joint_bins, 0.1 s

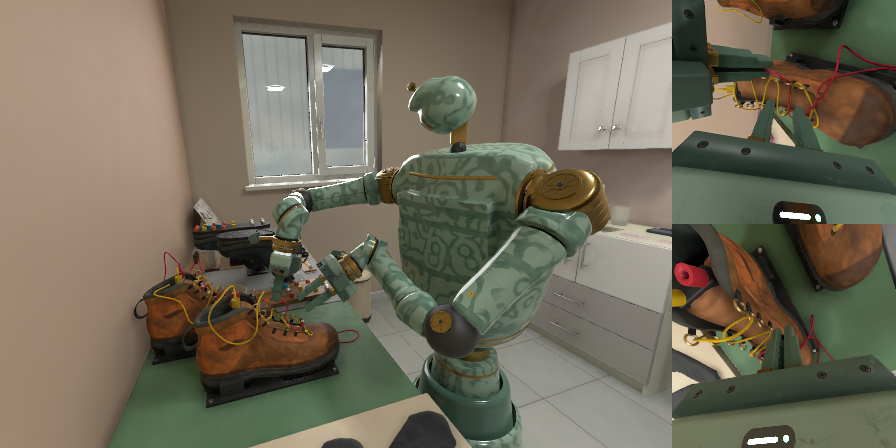R joints 85 45 -81 114 -148 109 62, 497 -193 933, 24 -3 -97, -48 -87 -9, 4. L joints 54 -6 -84 103 28 -121 21, 441 -138 926, 84 -17 -51, -48 18 -86, 26. Torso joints 298. Base. Camera 710 511 1280, -47 -85 -22, -87 49 -3

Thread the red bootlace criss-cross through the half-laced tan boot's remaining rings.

133 124 122 129 126 126 112 0 128 128 128 128 128 128 128 61 128 128 128 128
